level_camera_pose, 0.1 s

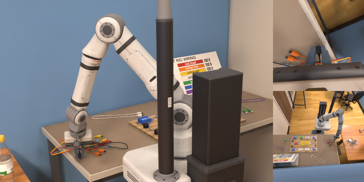R -270 727 1465, -7 94 32, -98 -1 -17, 14. Base. Camera 1576, -1 29 96, 100 3 0
R433682616493594532402499483014 B500500500

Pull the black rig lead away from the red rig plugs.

R430682615493595531402499482000
